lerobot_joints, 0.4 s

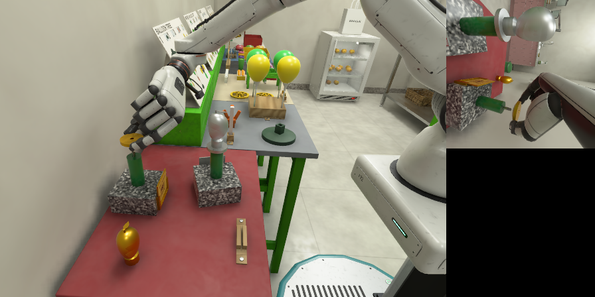R joints 28 46 78 -87 -95 18, 752 -97 199, 74 35 -57, -43 90 0, 32, tips 21 30 177, 22 101 178, 9 64 89, -14 61 79, -32 60 72. Torso joints 536. Base. Camera 553 452 506, -3 -85 -52, -100 1 4
{"j1.pos": 28.0, "j2.pos": 45.8, "j3.pos": 78.1, "j4.pos": -87.1, "j5.pos": -95.4, "j6.pos": 18.4, "grip.pos": 23, "thumb_x.pos": 21.2, "thumb_y.pos": 29.8, "thumb_z.pos": 176.6, "index_x.pos": 21.7, "index_y.pos": 101.1, "index_z.pos": 178.1, "middle_x.pos": 9.4, "middle_y.pos": 64.5, "middle_z.pos": 88.8, "ring_x.pos": -14.1, "ring_y.pos": 61.0, "ring_z.pos": 79.4, "little_x.pos": -31.5, "little_y.pos": 59.8, "little_z.pos": 72.3, "t1.pos": 535.9, "forward.pos": 0.0, "left.pos": 0.0, "turn_left.pos": 0.0}

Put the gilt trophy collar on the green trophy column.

{"j1.pos": 27.9, "j2.pos": 46.4, "j3.pos": 78.0, "j4.pos": -87.1, "j5.pos": -94.9, "j6.pos": 17.7, "grip.pos": 12, "thumb_x.pos": 22.2, "thumb_y.pos": 44.2, "thumb_z.pos": 173.6, "index_x.pos": 23.2, "index_y.pos": 88.6, "index_z.pos": 175.2, "middle_x.pos": 9.4, "middle_y.pos": 63.8, "middle_z.pos": 89.6, "ring_x.pos": -14.3, "ring_y.pos": 61.3, "ring_z.pos": 79.1, "little_x.pos": -31.1, "little_y.pos": 59.8, "little_z.pos": 72.5, "t1.pos": 536.0, "forward.pos": 0.2, "left.pos": -0.2, "turn_left.pos": 0.0}
